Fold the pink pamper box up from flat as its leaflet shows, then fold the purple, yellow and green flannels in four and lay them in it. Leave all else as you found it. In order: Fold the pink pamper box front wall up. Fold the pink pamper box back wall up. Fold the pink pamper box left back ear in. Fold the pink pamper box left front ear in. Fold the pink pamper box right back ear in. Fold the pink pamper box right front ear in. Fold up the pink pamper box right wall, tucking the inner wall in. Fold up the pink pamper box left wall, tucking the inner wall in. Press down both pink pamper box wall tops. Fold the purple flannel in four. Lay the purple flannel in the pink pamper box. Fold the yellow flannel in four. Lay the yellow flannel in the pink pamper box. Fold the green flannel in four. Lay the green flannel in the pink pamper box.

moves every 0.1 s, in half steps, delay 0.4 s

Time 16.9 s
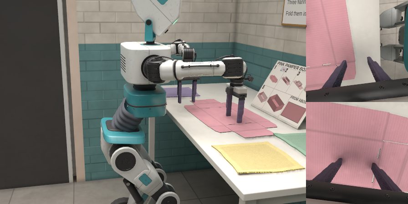C516 R604635644500600500527500404100e580556574 L547623681500600500404500473070e540557756

hold
R495508503
R487508506
R481508507
R476508508e500492504
R475508509e500492504
R474508507e500500500
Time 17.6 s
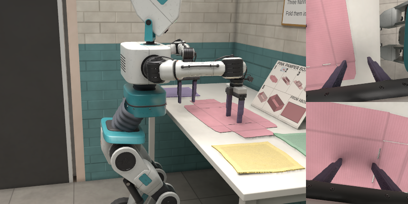C516 R604635644500600500527500404100e580556574 L547623681500600500404501473070e540557756

R474508507
R476506508
R478506507
R483506506
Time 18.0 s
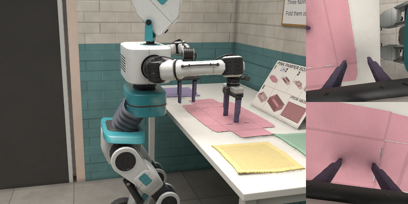C516 R599635646500600500527500404100e580555574 L547623682500600500404500473070e540557756

R488506503
hold
hold
hold
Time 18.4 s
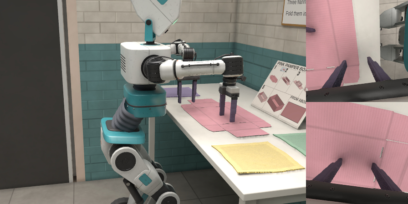C516 R595635647500600500527500404100e580555575 L547623682500600500404500473070e540557756

L504506500
L509514499500502500500
L513520499
L515522498501502497500
L513524499
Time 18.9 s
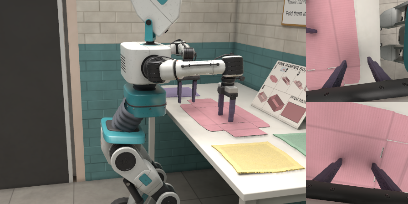C516 R594635648500600500527500404100e580555575 L547623682501600500404501473070e541557756

L513524499
L512524500499502498500e500508500
L509524499501504497500e502504499
L504522500
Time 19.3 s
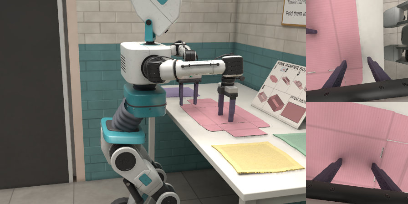C516 R594635648500600500527500404100e580555575 L549627681501600500403501474070e541559756

L503518501
L500512500
L502504499
hold
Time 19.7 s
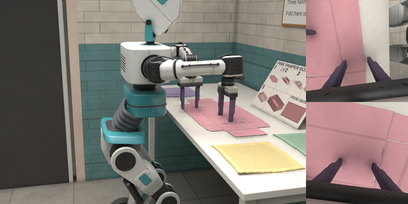C516 R594635648500600500527500404100e580555575 L552633681503600501403503476070e542561755

hold
L504500500
L508500502
L511502503
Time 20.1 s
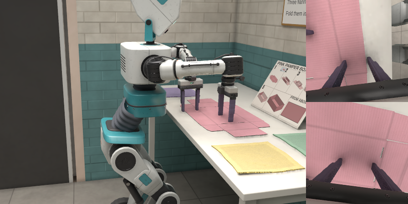C516 R594635648500600500527500404100e580555575 L552635681503600501403503476070e542562755

L510502501
hold
hold
hold
L504498500
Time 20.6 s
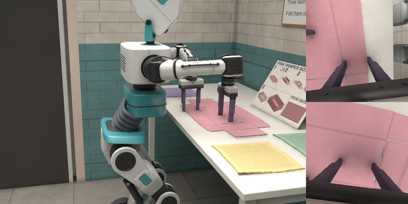C516 R594635648500600500527500404100e580555575 L553635682503600501403503476070e542562755

L504494500
L504488500
R500506500500500500500 L503486501
L501486502
L503486501
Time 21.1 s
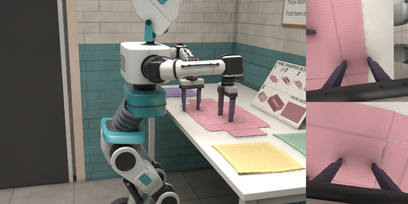C516 R594635648500600500527500404100e580555575 L554635682502600501403502476070e542562755

L504484502
L506482501
L506480501
L507482500
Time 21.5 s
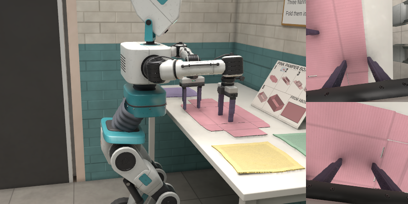C516 R594635648500600500527500404100e580555575 L554632682503600501403503476070e541561755

L506490501
hold
hold
L499506494
